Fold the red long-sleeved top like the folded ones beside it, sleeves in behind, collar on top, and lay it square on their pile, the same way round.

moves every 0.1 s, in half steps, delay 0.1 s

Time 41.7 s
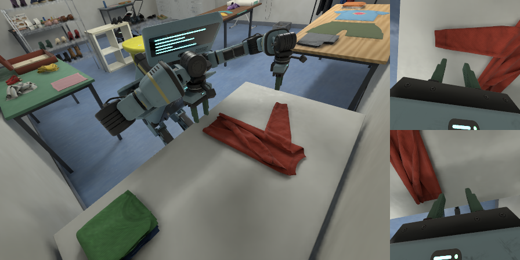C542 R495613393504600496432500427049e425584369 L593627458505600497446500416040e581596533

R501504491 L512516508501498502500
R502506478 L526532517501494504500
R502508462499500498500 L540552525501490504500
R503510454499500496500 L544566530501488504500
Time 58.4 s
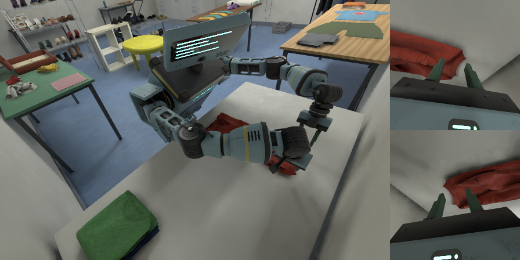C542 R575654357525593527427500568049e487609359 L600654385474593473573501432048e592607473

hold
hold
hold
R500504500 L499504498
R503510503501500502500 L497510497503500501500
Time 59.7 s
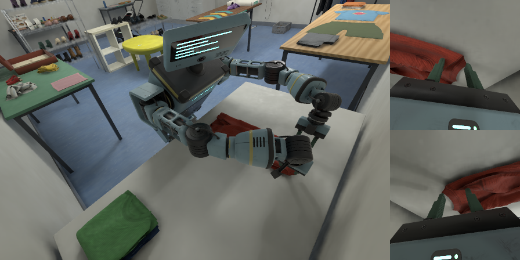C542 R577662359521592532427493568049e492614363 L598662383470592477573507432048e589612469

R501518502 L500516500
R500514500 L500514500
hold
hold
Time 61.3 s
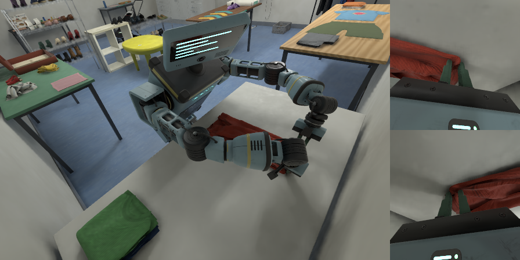C542 R575665361521592532427493568011e489616361 L596665385469592477573507432010e591613471

R496508501498500501495 L499510503500500500495
R496508501498500501495 L497508503503500501495
R496510501 L498510505
L499510503
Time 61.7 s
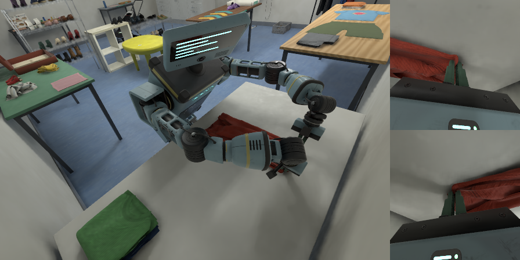C542 R575665361521592532427494568005e488616360 L595665386469592477573507432005e592613472

hold
R498510501501500502490
hold
hold
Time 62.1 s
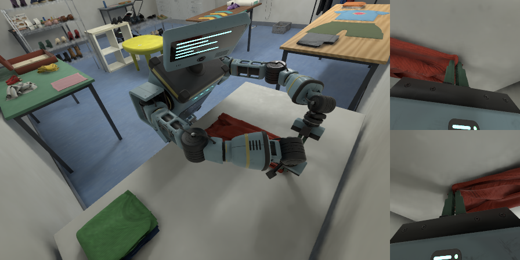C542 R574665362521592532427493568004e488616360 L595665386469592477573507432005e592613473

hold
R496496501 L499498503
R493484503 L496484506
R490466506 L493466509499500498500
R487452510497500499500 L489452511499500498490
R486446514497500497500e480464487 L486448514497500497500
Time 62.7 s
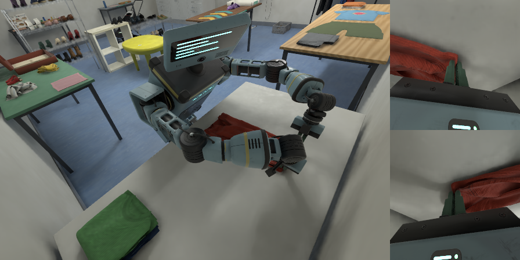C542 R573660363521592532427493568004e485612358 L594660387470593477573506432004e594609475

R484448515497500497500 L484450515497500497500
R483450516497500497500 L483450517497500497500e510464524
R481452516497500497500 L481452518497500497500
R478454520496500495500 L478454520497500497500
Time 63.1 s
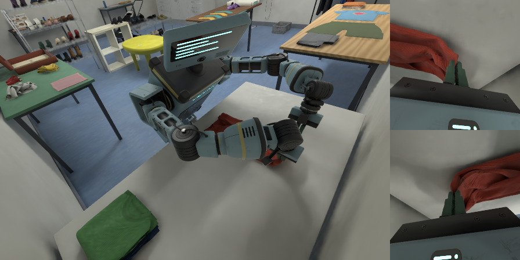C542 R570650366523593530427496568004e481607356 L591650390472593475573503432004e595604480

R476454520496500495500 L478456522497500497500
R475456523497500497500 L477454524497500497500
R473456524497498497500 L474456526497500497500
R471458524497498497500 L472458526497500497500
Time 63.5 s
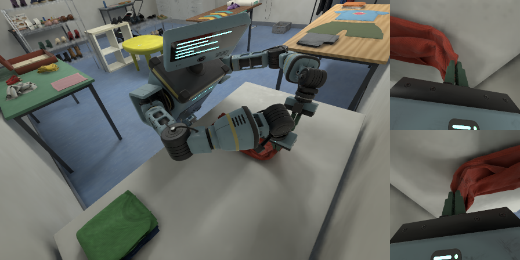C542 R565640370526593527427501569004e474602353 L586640395475593472573499432004e597598487

R470460527497500497500 L470460527499500496500
R475470523497500497500 L475470525499500496500
R481478516497500497500 L483478517
R490490508 L493490509
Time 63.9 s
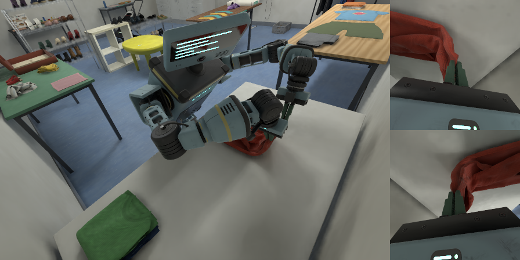C542 R558631376529593525427504568004e469597351 L580631400478593470573496432004e598593493

L497496503500500500500
L500500500
hold
hold
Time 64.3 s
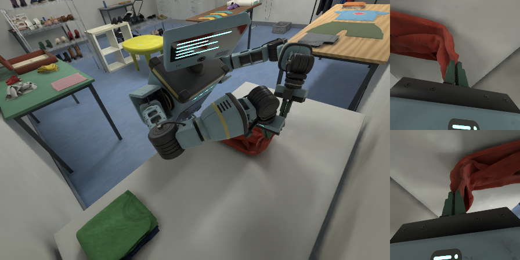C542 R557630377529593524427505568004e467597351 L579630402478593470573495432004e598593494

B497500500
B488500500
B475500500
B461500500
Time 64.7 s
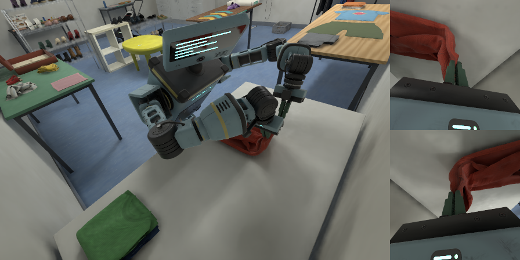C542 R554631380529593525427505568004e464597354 L576631405477593470573496432004e595593497

B450500500
B443500500
B441500500
B444500500
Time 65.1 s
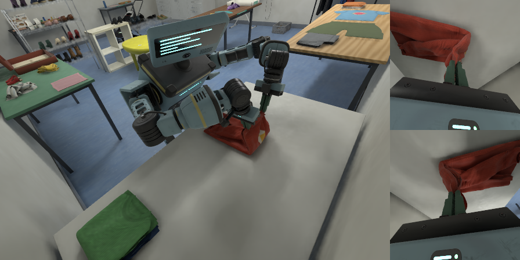C542 R536630397529593524427505568004e446597370 L557630421478593470573495432004e577593513

B451500500
B462500500
L504502499500500500500 B475500500
B489500500
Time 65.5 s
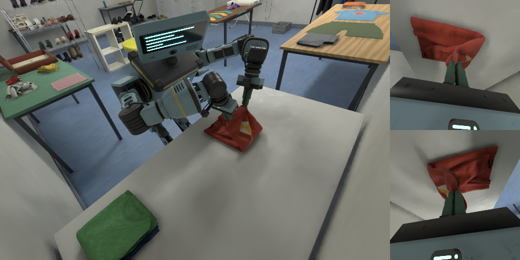C542 R523630409529593524427506568004e435597381 L545630433478593469573495432004e566593524

hold
hold
hold
hold
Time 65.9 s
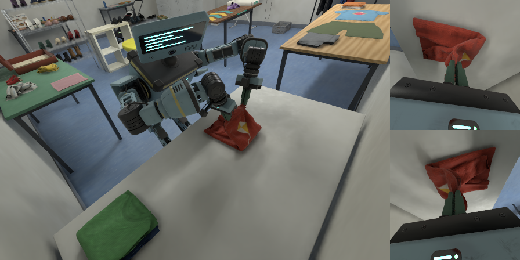C542 R523630409529593524427505568004e433597383 L545630433478593469573495432004e564593526

hold
hold
hold
hold
R492506507496500495500 L494506507496500495500
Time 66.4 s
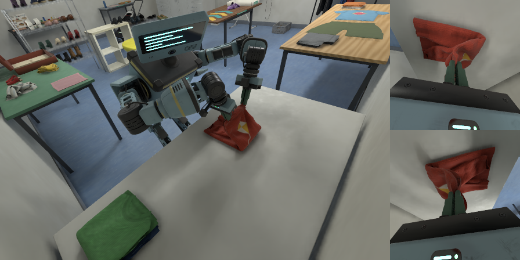C542 R523630409529593524427505568004e433597383 L544630434478593469573495432004e564593526

R486514514490500491500 L486514514492500490500
R478522520486500486500 L478522522486500486500
R473528524483500483500 L475528525483500483500
R471532524482502481500 L474532526482500481500
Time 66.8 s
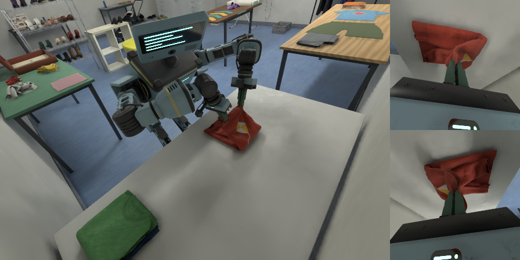C542 R519634413537591517428516567004e428597381 L541634437486591462572483433004e566593531

R474534521479502480500 L474532526483500479500
R476536520479500480500 L475534525483500479500
R478534520481500480500 L478536522481500480500
R479536517481500480500 L480536521481500480500
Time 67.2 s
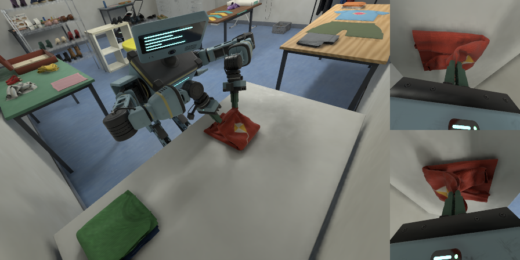C542 R513641418550586504432537563004e420599378 L535641442500586449568463437004e567594539

R479538517480500482500 L480536521482500481500
R481538516480502482500 L481538518482500481500e503514507
R484538515479502480500 L483540517481500480500e503516501
R484540513479500480500 L485540517483500479500e504526494
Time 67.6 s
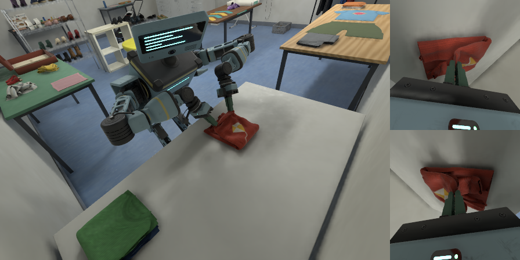C542 R509649422563578492439555557004e416603376 L531649447512577438561445443004e569597543

R485538512481500480500 L484538515483500479500
R490532508485500484500 L489532511484500483500
R493524505489500489500 L492522507489500487500
R496512501493500494500 L495512504
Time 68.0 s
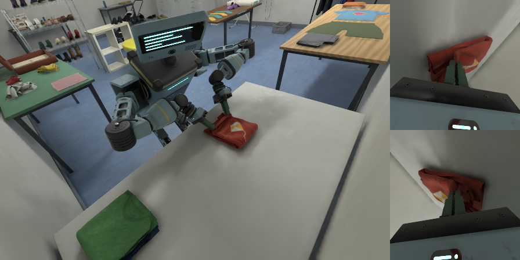C542 R506658425573567484447569549004e416612376 L527657450522566428552430451004e570606541

R498502501
L500500500500500500500
R500500500
hold
R501500497500500500512 L502498499500500500512
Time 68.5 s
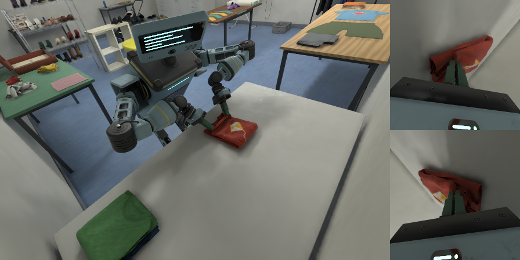C542 R505658425573566483448570548004e416612376 L527658450522566428552429452004e570606541

R503496497 L504496499
R505492496500500500513e500488500 L505492496500500500520
R507490495 L506492493
R507492495500500500508 L506492493500500500508
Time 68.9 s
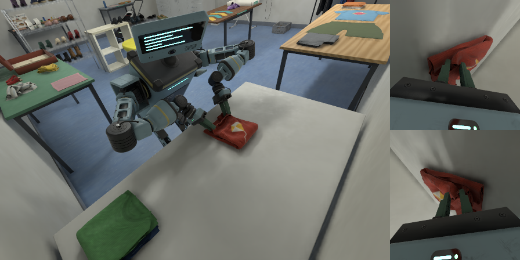C542 R506657425573566483448570548028e416611376 L528657449522566428552430452028e570606541

R505492496 L507492495
R503494497 L506494498
R501498497
hold
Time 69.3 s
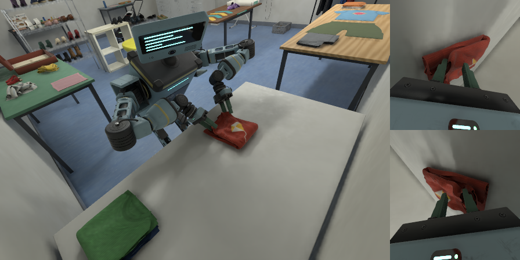C542 R507655424573566483448571548036e416610376 L529655448522566428552430452036e570605542

hold
R500500500
hold
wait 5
R489498511504500505503 L488498509504500505503
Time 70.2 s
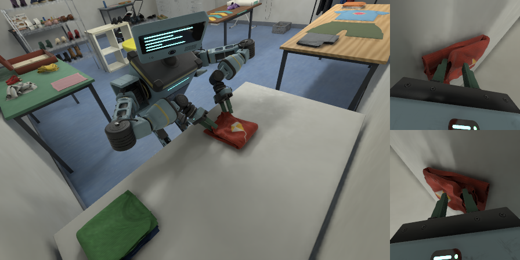C542 R507655424573566483448571548036e416610376 L529655448522566428552430452036e570605542

R480494519511500511507e498494501 L480494519508500510507e496480501
R477488522515500516500e496476501 L477488522515500516500
R477484522519500520507e494462502 L477484522522500522507
R480478521522500523500 L480478519522500523500
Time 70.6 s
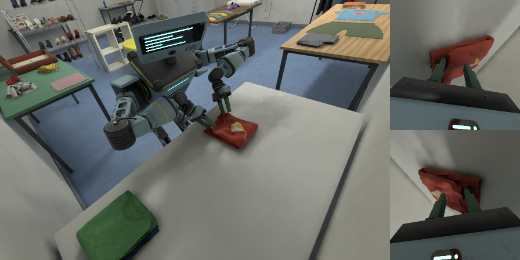C542 R503654427567573489442561554049e415605376 L525654452516573434558439446049e569599543

R483476517525500525506 L484476515522500523506
R488476513522500523500 L489476511522500523500
R491478510522500523506 L492478507522500523506
R495482504522500523500 L497480503522500523500
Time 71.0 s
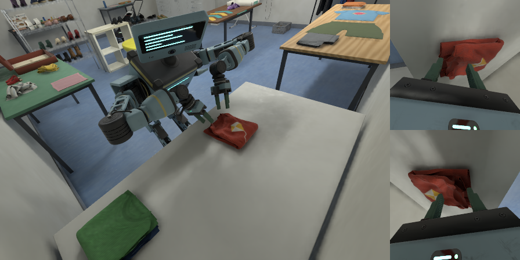C542 R500649430554584500434543562056e415601377 L522649455504584446566457438056e568595544

R500482500522500523506 L501482497522500523506
R506484493524498523500e510494504 L508484493522500523500
R511486489522498523500 L513488489520500524500e499502486
R511490489518500519500 L513490489516500519500
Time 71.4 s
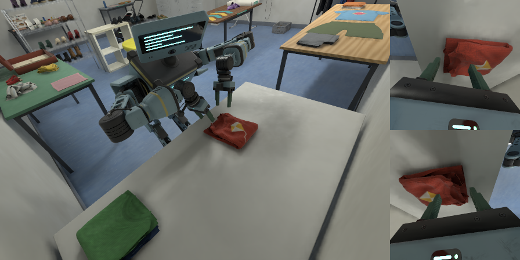C542 R500645430539591515428519567068e416600377 L522645455488591460572480433068e568594543

R510492492513500512500 L512492491511500513500
R504498494507500506500 L505498496507500506500
R501500497501500502503 L502500499503500501503
L500500500
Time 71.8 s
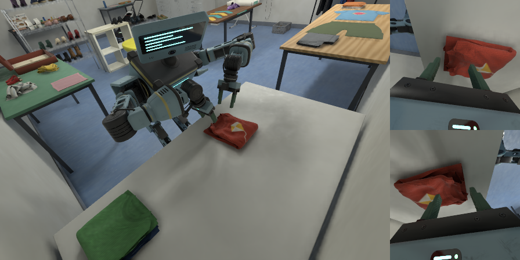C542 R502644428529592524427505568068e419600378 L525644453478593469573495432068e568594540

hold
hold
hold
R501506502 L500506500
R501512502500500500497 L498512501498500501497
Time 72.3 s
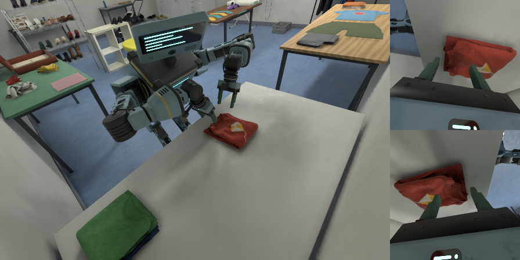C542 R502644428529593524427505568071e419600378 L525644453478593469573495432071e568594540

R501522502 L497520503
R501526502499500498500 L495526504499500498500
R501528502497500497500 L496528501
R501528502497500499497 L496528501499500498497
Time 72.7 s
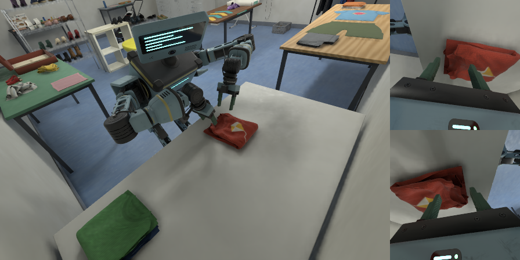C542 R502649428530593523427507568068e419603377 L524649453479593469573494432068e568597540

R499530503499500498500 L496528501497500499500
R501528502 L499528503497500499500
R500528500497500499500 L499528503
R500530500 L500528500499500498500
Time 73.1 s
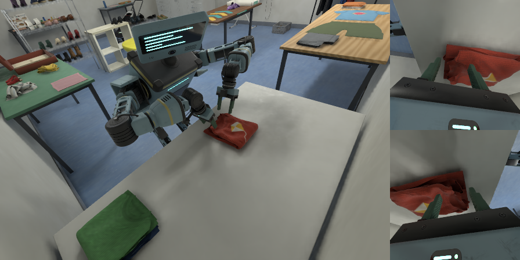C542 R502655429531592523427508568065e419605377 L523654454480592467573492432065e569599540

R502528499 L500528500e501506497
R500528500 L500526500e502506499
R500528500 L500526500e500508496
R500528500 L500528500
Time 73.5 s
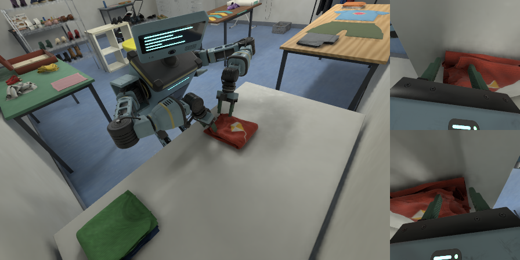C542 R502662429531593522427508568065e420609377 L523661454480592467573491432065e569602540

R500522500 L500522500
R500516500 L500516500
Re500498500
R500508500
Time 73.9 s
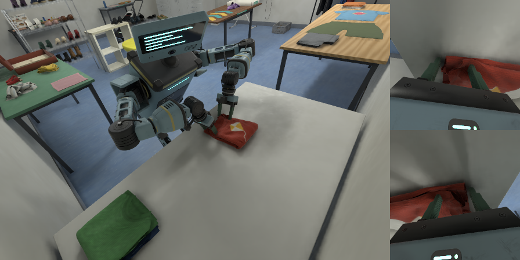C542 R502665429532592522427509568065e420610376 L523664453480592467573491432065e569603539

hold
hold
R500506500499500498494 L502504499500500500493
R503506497496500495488 L503504497499500498488
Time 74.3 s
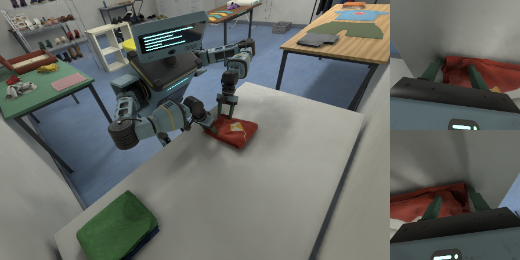C542 R502665429532592521427510568065e420610376 L523664453481592466573490432064e569603539

R503506497496500495500 L503504497499500498500
R501504497497502499493 L504504499499500498493
R503504497498502501500 L504504499499500498500
R503506497498500501495 L503504497499500498495
